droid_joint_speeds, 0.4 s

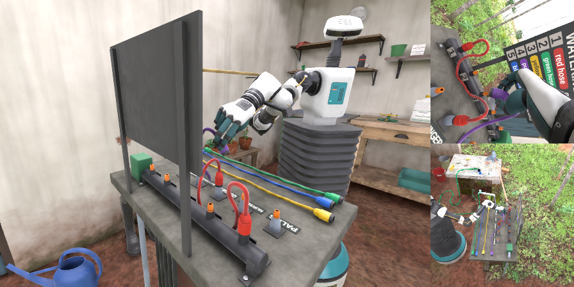R joints 35 47 82 2 -79 11, 498 -664 202, -9 -50 -86, 84 -51 20, 19, tips 15 32 123, 24 67 125, 6 65 124, -10 43 56, -22 42 51. Torso joints 337. Base. Camera 1010 -754 358, -95 13 -29, 13 99 2

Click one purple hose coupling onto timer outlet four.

[-0.25, 0.21, -0.31, -0.20, 0.55, -0.31, 0.96, 0.000, 0.000, 0.000, 0.000, 0.000, 0.000, 0.000, 0.000, 0.000, 0.000, 0.000, 0.000, 0.000, 0.000, 0.000, 0.000, 0.000, 0.000, 0.000]
